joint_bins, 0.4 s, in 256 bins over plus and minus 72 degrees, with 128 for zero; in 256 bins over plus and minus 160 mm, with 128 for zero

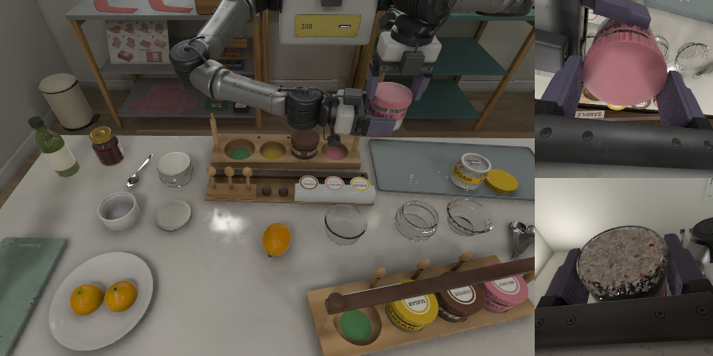R joints 77 28 -83 90 -13 21 -89, 583 63 247, 13 99 0, -99 13 0, 75. L joints 106 18 -91 75 104 -98 -124, 585 63 308, 0 0 -100, 4 100 0, 78. Torso joints 382. Base. Camera 1133 -179 646, -68 -1 -74, -1 100 -1

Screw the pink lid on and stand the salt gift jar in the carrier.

128 128 128 129 128 126 128 176 127 128 129 128 127 128 123 183 128 128 128 128
